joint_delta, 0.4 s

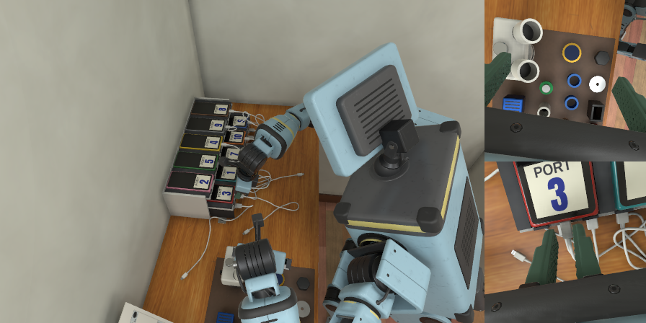R joints 125 -1 -89 77 80 -83 58, 554 95 104, 25 10 -96, 36 -93 0, 18. L joints 150 87 -79 125 128 -99 -26, 336 335 278, 11 -40 -91, -97 -25 0, 110. Torso joints 341. Base. Camera 181 655 1125, 33 -53 -78, -88 -47 -5

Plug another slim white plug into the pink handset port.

R508497516575476524468503 L500499500500500500501500
